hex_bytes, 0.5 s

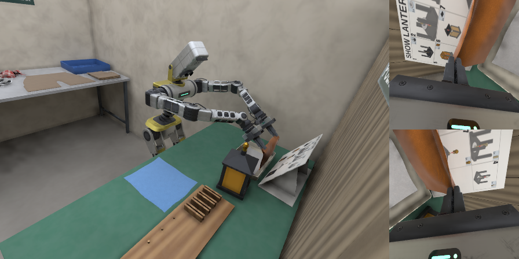R 464 582 887, 65 56 -51, 44 -83 -34, 2. L 592 580 1046, 66 56 -51, -43 83 35, 3. Base. Camera 1596, 6 50 86, 99 -13 0

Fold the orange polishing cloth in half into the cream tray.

7F97D7808800800800F737FD82880C800800800F39800800800
